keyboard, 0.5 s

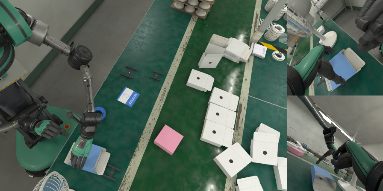R -311 910 312, 86 38 -35, 35 -93 -14, 0, tips 15 36 124, 16 57 125, 6 43 74, -9 40 66, -21 39 59. L -232 963 240, -3 100 -2, 43 3 90, 96, tips 15 15 122, 21 -108 123, 4 -109 124, -13 -109 120, -28 -106 101. Base. Camera 1039, 5 86 50, 100 -6 0

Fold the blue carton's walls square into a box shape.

L> d9 f40 s2 k1 q2 thumb -1 11 -6 index 0 -10 -8 middle 0 -11 -8 ring 0 -10 -7 little -1 -9 -8
